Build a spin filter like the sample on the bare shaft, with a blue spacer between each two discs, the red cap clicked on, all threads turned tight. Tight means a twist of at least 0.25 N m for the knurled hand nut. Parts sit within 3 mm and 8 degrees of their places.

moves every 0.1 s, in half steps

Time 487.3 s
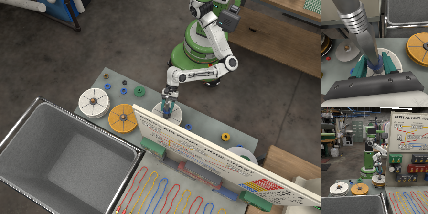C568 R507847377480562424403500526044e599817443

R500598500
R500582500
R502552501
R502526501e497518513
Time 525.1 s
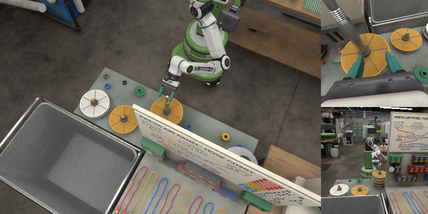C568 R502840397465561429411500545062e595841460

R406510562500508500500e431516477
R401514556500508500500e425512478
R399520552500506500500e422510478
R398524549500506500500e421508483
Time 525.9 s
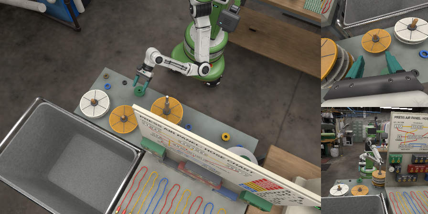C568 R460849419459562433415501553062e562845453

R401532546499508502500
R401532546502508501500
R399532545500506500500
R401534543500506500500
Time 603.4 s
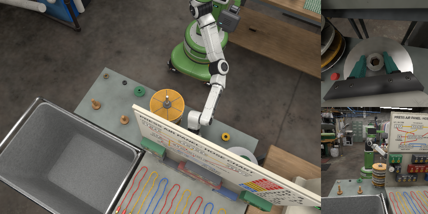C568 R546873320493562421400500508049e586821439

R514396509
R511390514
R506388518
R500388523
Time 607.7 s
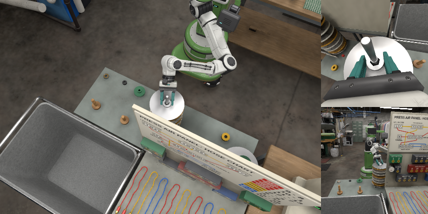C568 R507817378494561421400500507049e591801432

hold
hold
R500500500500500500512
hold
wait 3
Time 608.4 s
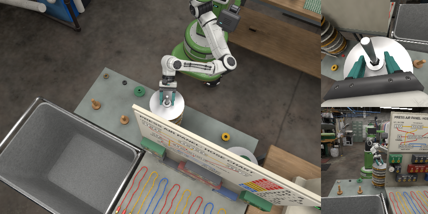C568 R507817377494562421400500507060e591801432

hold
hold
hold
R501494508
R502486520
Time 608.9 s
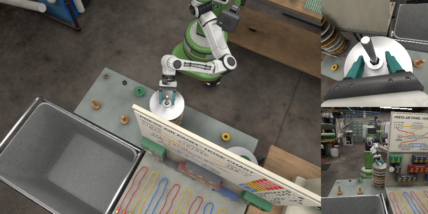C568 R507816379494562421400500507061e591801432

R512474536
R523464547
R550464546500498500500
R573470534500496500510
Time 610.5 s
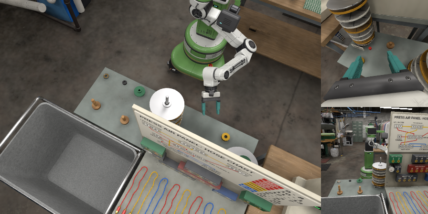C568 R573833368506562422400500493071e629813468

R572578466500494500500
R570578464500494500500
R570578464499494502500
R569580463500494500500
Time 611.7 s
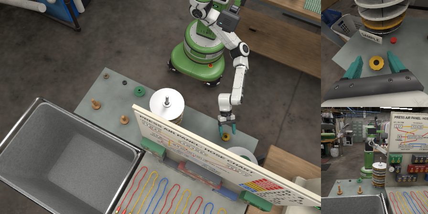C568 R604876349514562423402500482071e623827473

hold
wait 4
R500506497
R501516496
R501530493
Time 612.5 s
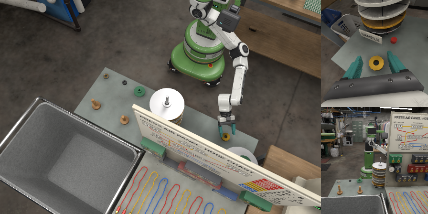C568 R604877349514562423402500482071e623827472

R502538491
R501542493
R503536497500500500460
R501526498500500500460
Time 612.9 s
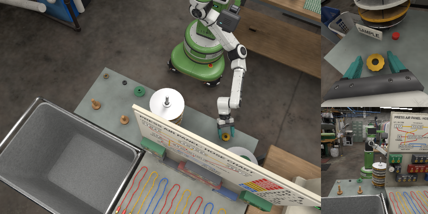C568 R605885348514562423402500482071e620829471

R500516500499500502460
R500508500500500500460
R500502500500500500460
R500498500500500500490
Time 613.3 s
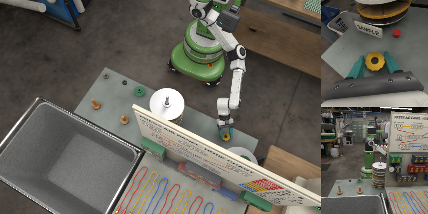C568 R605888347514562423402500482055e619830470

R500498500500500500490
R500498500498500499490
hold
R500498500500500500500
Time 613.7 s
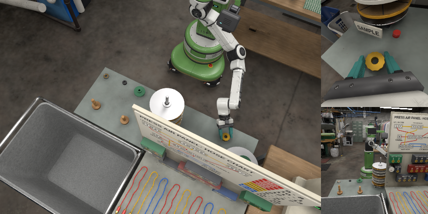C568 R605888347514561422402500482055e619830471

hold
hold
R499486502
R494470501
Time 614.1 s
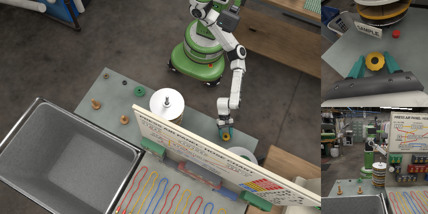C568 R604886348514562423402500482055e619830471

R483442505500504500500
R470420509500508500500
R455406515500510500500
R445404517500512500500
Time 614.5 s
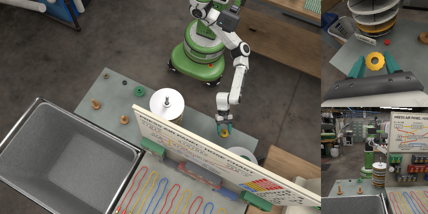C568 R597870350510562422401500487055e624825472

R435404520500512500500e517476498
R430408520500512500500e511478493
R426410522499512502500e509474486
R426410522497510500500
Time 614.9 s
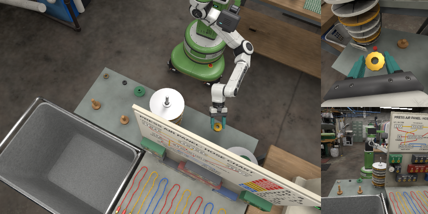C568 R583851354503562421400500496055e627820470

R426412522498510499500
R423412522500512500500
R424412524500512500500
R423412522500512500500
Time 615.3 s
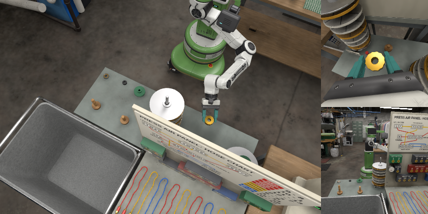C568 R567833359497562421400500504055e627812464

R424414524500510500500
R424414524500510500500
R424414524499510502500
R424414524499512502500
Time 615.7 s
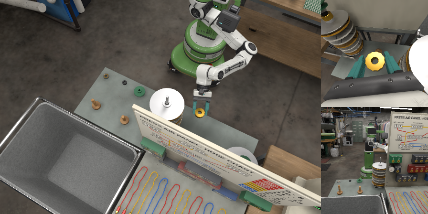C568 R551815364491562422401500511055e624802455

R424416524500512500500
R423416522500512500500
R420418523500510500500
R419420524497510500500e454454452
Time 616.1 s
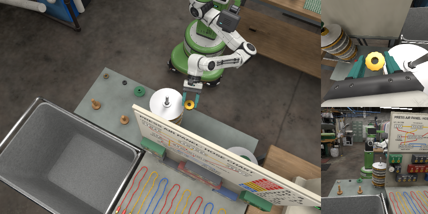C568 R534798369485562423402500519055e617790445

R413426528497512500500e445474453
R412438529500512500500e435484453
R406458530500512500500e427496454
R410478528500512500500e433496461
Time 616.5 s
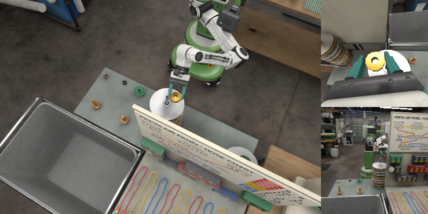C568 R515787375478562424404500528055e604786435

R430494523500510500500e452498474
R456500516
R478502508
hold
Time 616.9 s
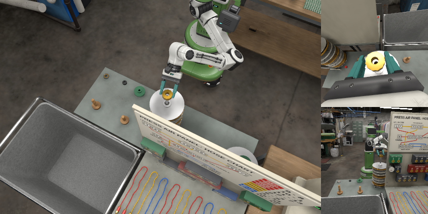C568 R507788378476562425405500531055e596786431

hold
R502498501499502502500
hold
hold
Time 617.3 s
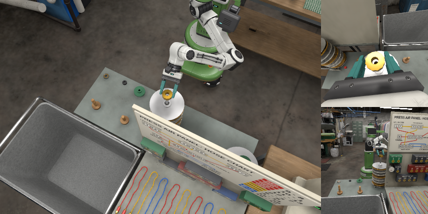C568 R507788378475561425405500532055e597786431

R500498500
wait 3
R502502501
R500508503
R500518503
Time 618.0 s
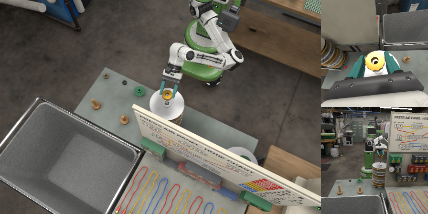C568 R507789378475561425405500532055e597787432

R500528500
R500540500
R500552503
R500558503
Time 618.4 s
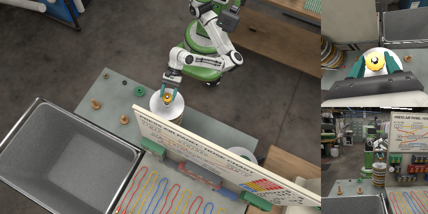C568 R507799378475561425405500532055e598793433

R500560500
R500552500
R502542501
R500526503
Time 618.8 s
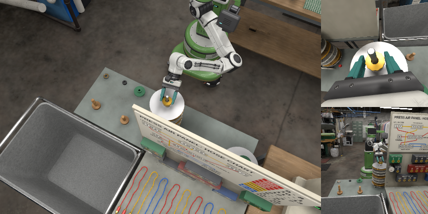C568 R507810378475561425405499532055e599800436

R500512503
hold
hold
R502500501501500498512
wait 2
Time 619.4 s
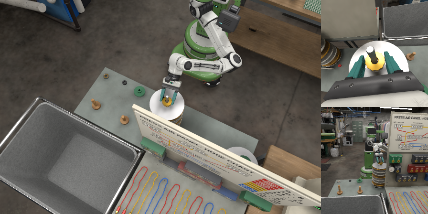C568 R507810378475561425405500532056e599801436

hold
hold
hold
R500500500501500498500
R498500499507500498500
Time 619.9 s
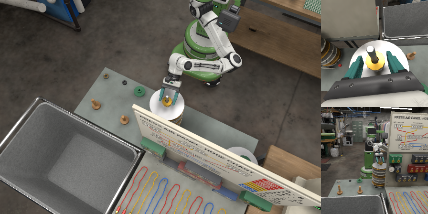C568 R507811378475562426405500532067e599801436

R498498499515500494500
R497496497525500492500
R498494496532500490500
R498494496534500489500
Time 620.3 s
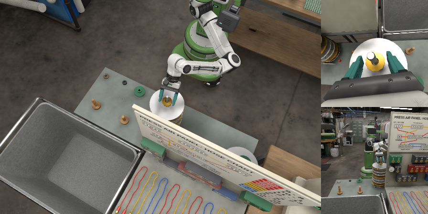C568 R507810377479575437405500532067e595795432

R498494499536500488500
R500496500537500489500
R500500503537500489500
R501504506536500488500e469460485
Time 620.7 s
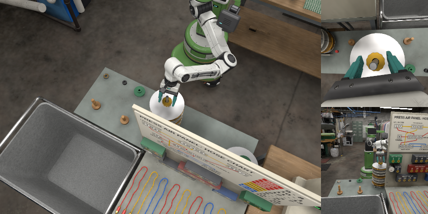C568 R507810377486590459405500532067e587788428

R502506507536500488500e474446487
R504508508536500488500e473448489
R502510510536500488500e468458489
R502510510534500489500e465462489
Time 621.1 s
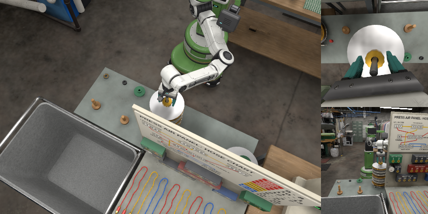C568 R507811379495599484405500532067e580778425

R504508508529500490500
R502504504519500492500
R500502503511500496500
hold
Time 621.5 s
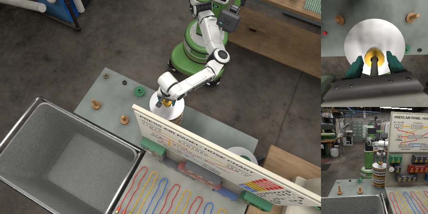C568 R508813380500600500405500532067e574775424

hold
hold
R500500500500458500500
R500500500500416500500
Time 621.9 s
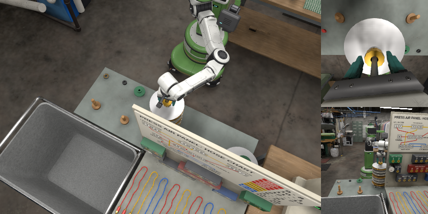C568 R508813380500600500402500521067e574775424

R500500500500398500500
R500498500500398500500
R502498501500396500500
R502498501500396500500
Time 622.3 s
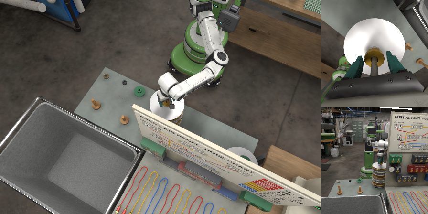C568 R508813380500600500414500449067e574778424

R500500500500398500500
R499500502500398500500
R500500500500396500500
R500500500500396500500
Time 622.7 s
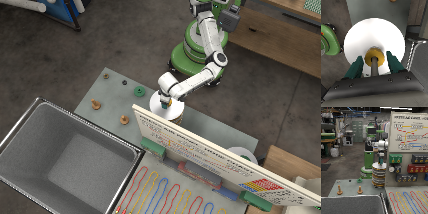C568 R508813380499600500472500404067e573781424

R500500500501398498500
R499498502500398500500
R500498500500396500500
R502500501500396500500
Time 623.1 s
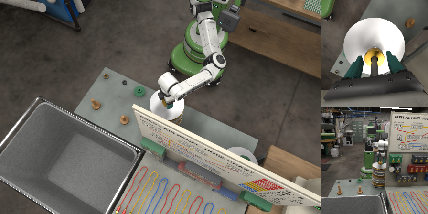C568 R508813380500600500546500411067e571784424

R500500500500398500500e526432500
R500500500500398500500
R506496499500392500500
R499502502502402501500
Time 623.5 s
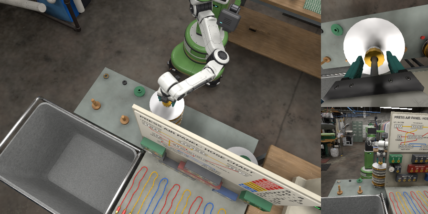C568 R508813380500600500594500466067e574777424

R500498500502440501500
R503498500500476500500
R500500500
R500500500500500500477
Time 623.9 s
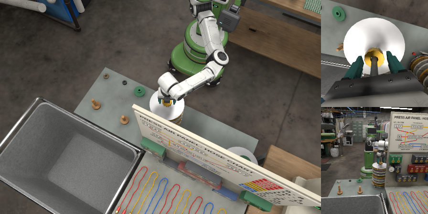C568 R508813380500600500600500493067e574778424

R500500500
R500500500500502500500
hold
hold
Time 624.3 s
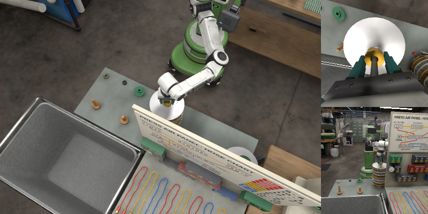C568 R508813380500600500600500493052e574778424

hold
R500498500500500500490
R500498500500500500490e516452503
R500498500500508500500
R500498500500544500500
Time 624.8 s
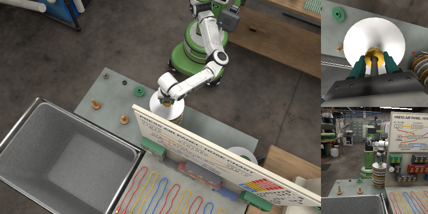C568 R508813380500600500600500491052e574778424

R500498500500584500500
R500498500500604500500
R502498501500608500500
R502498501500608500500
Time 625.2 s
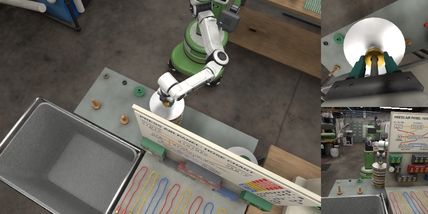C568 R508813380500600500571500430052e574778424

R502498501500608500500
R500498500500610500500
R500498500500610500500
R500498500500608500500
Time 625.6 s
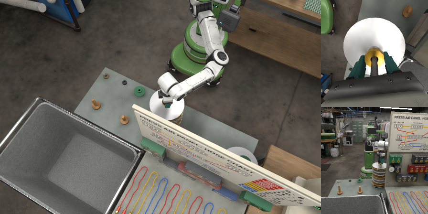C568 R508813380500600500500500400052e574777424

R500498500500608500500
R501498498500610500500
R501498498500610500500
R501498498500608500500
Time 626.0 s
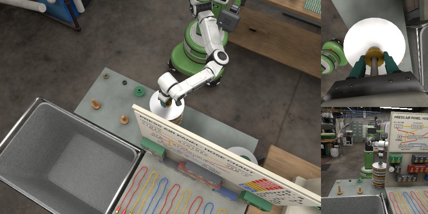C568 R508813380500600500428500430052e574777424

R501498498500608500500
R501496498500608500500
R501496498500608500500
R501496498500610500500
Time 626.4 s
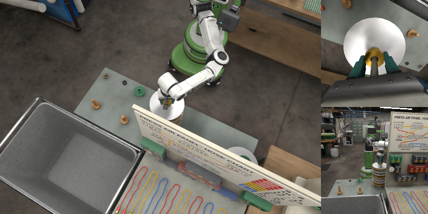C568 R508813380500600500400500502052e574777424

R500496500500602500500
R500496500500564500500
R500496500500524500500
hold
